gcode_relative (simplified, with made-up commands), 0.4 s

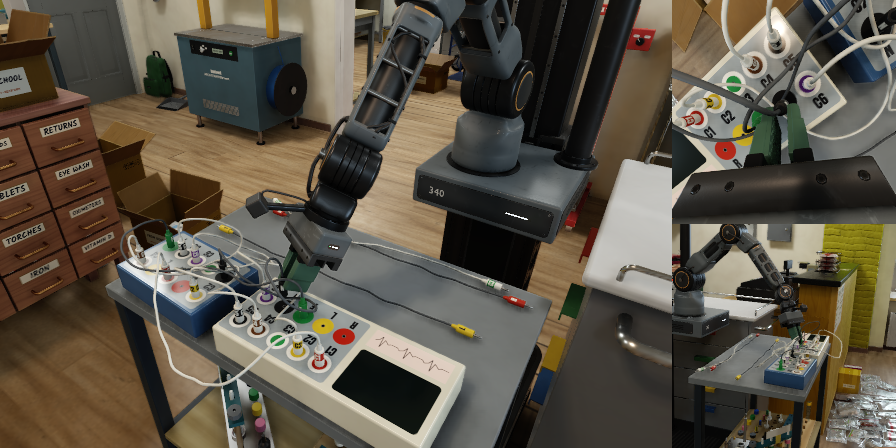R 609 -79 941, 42 -22 -88, -46 -89 0, 11. Base. Camera 1004 283 1372, -69 -50 -53, -59 81 1

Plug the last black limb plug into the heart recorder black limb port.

G91 G1 X0.1 Y0.2 Z-9.6 A0.0 B0.0 C0.0 S7.3
